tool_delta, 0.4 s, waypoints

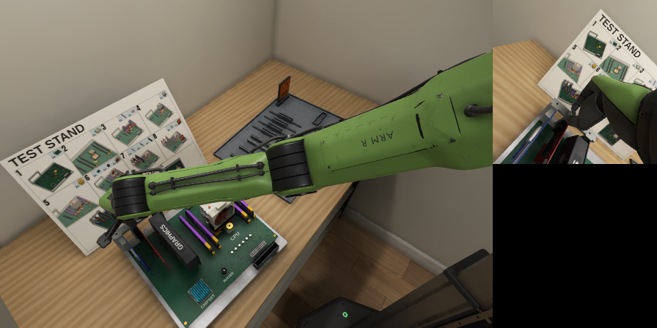R -289 618 324, 2 100 4, -81 -1 58, 6, tips 16 31 125, 16 60 126, 6 45 69, -10 41 62. Base. Camera 730, 0 78 63, 100 0 0

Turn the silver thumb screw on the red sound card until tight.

R500500500500500500496t487503500i512497500m500500499r500500500 B500500500
